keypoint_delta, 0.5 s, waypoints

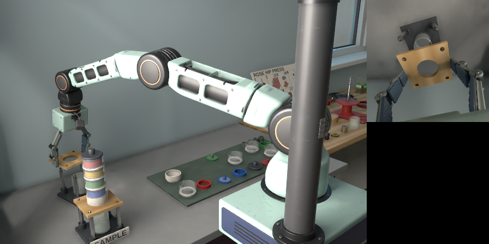R -398 521 1144, -17 97 15, -64 1 -77, 103. Base. Camera 1436, -1 34 94, 100 3 0

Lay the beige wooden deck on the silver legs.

R526502480496499496503499505 B500500500
